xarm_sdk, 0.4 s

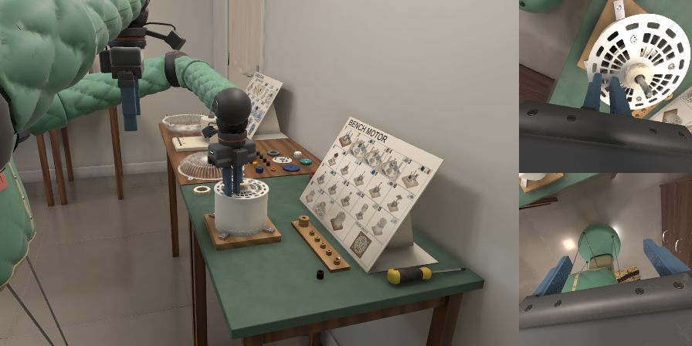R 454 -184 368, 0 0 -100, 0 -100 0, 110. L 663 -12 138, 0 0 -100, 92 39 0, 14. Camera 511 -947 540, 21 91 -35, 98 -22 3
right.set_servo_cartesian([453.6, -183.5, 368.5, 180.0, 0.1, 0.0])
right.set_gripper_position(850)
left.set_servo_cartesian([663.3, -11.7, 138.0, -180.0, -0.1, 113.0])
left.set_gripper_position(108)

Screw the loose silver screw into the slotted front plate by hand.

right.set_servo_cartesian([453.7, -183.4, 368.5, 179.9, 0.1, 0.0])
left.set_servo_cartesian([663.0, -11.7, 139.5, -180.0, -0.2, 164.2])
